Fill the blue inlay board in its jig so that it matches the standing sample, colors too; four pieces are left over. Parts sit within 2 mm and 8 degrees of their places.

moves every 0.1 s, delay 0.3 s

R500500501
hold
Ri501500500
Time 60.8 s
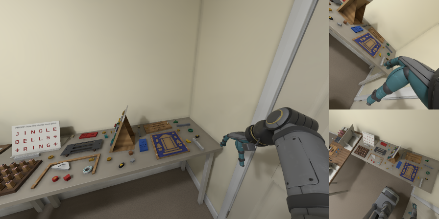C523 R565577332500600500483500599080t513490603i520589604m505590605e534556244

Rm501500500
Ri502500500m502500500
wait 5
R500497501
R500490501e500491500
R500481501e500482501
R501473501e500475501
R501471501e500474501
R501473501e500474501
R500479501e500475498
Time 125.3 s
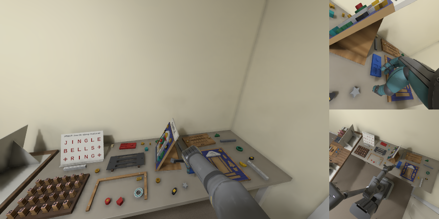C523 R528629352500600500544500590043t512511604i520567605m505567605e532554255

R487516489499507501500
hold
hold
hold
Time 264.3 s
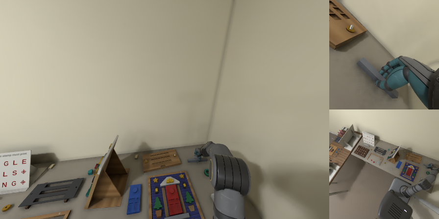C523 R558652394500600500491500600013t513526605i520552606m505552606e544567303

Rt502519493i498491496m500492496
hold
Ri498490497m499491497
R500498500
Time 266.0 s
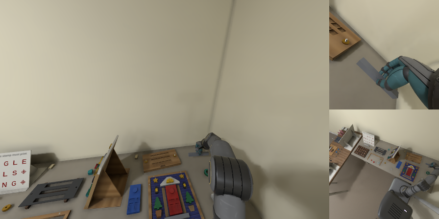C523 R558638394500600500491500600010t513528604i520550606m505550605e541563299

B459533500
B453537500
B450540500
R500499500 B451540500
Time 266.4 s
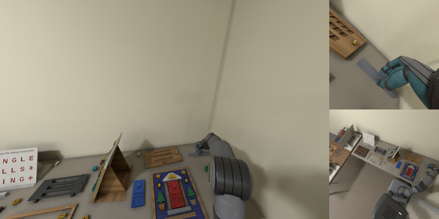C523 R558638394500600499491501600010t512528604i520550605m505551605e539563296

B455536500
B463530500
B472522500
B484513500
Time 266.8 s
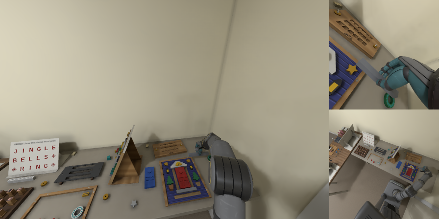C523 R558637394500600500491500600010t512528604i520550605m505551605e540563297

hold
hold
hold
hold
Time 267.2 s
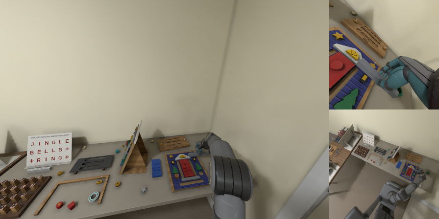C523 R558637395500600500491500600010t512528604i520550605m505551605e541563300

hold
Rt502516494m500493497
hold
hold
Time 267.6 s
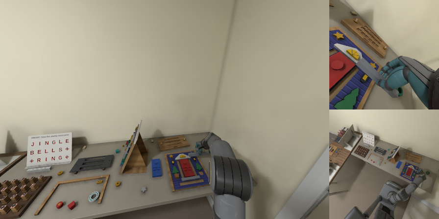C523 R558638394500600500491500600010t512528604i520550605m505551605e541563299

R497499493
R493499484499499500500
R485499470498498501500
R480500458497497501500
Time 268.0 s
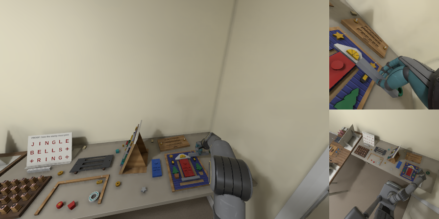C523 R558638394500600500491500600010t513528604i520550605m506551605e541563299

R474500446496497502500
R470500438495496502500
R470499438495496502500t503516494i498491497
R473500443495496501500
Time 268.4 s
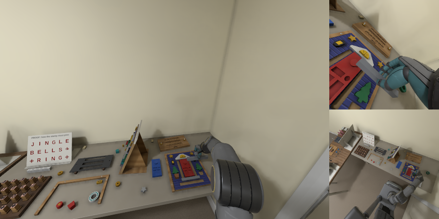C523 R552638381499600497488503599010t513528604i520550605m506551605e539558288

R479500455
R484501467497498501500
R490504479
R494509488498499501500
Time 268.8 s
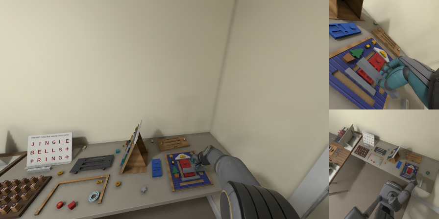C523 R542638361498600493484507599010t513528604i520551605m506551605e536553271

R497516495
R499520498
R500518500
R500513500
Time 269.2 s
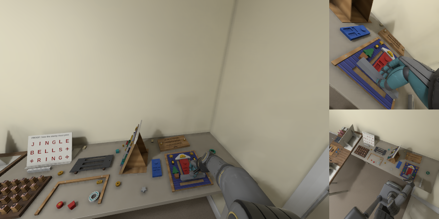C523 R539640355497600491483508598010t513528604i520551606m506551605e536553267

R500507501
hold
hold
hold
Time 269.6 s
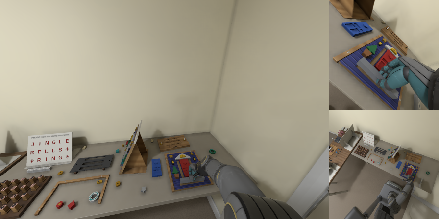C523 R539645355497599490483509598010t513528604i520551606m506551605e536553270

R501502500501499501500
R502504501502499502500
R502506501
R501506501
R501504500500500499500
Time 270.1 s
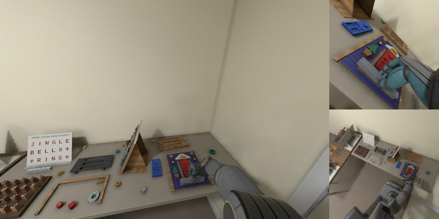C523 R539646355496600491482508598010t513528604i520551606m506551605e536553271

R501503500500499498500
R501502501501499497500
R500502501501500496500
R499502502
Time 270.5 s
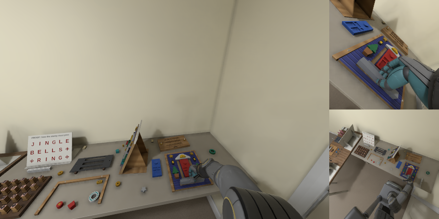C523 R540648355495600492482507598010t513528604i520551606m506551605e536553272

R499501502501500498500t500516494m499492496
R499501501504499500500
R500501499507499501500
R501502498508500502500
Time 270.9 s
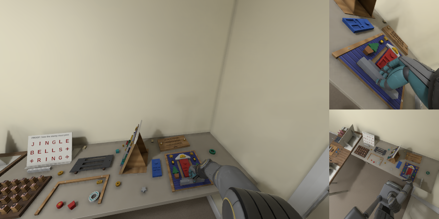C523 R540649355500600493482507598010t514528604i520551606m506551605e536553272

R501502497508501501500m499493497
R501501498t501517494
hold
hold
